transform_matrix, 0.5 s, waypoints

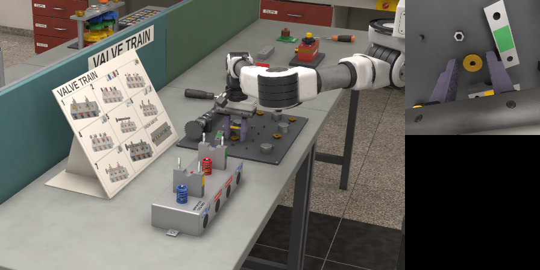R 656 -30 884, 0 -1 -100, 100 -3 0, 38. Base. Camera 146 1753 1671, 30 -87 -39, -94 -34 3
matrix: 0.029 1.000 -0.001 0.656 0.999 -0.029 -0.013 -0.030 -0.013 0.000 -1.000 0.884; gripper: 0.038
base: 0.000 0.000 0.000

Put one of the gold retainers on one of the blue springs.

matrix: 0.029 1.000 0.000 0.656 0.999 -0.029 -0.012 -0.030 -0.012 0.000 -1.000 0.885; gripper: 0.000
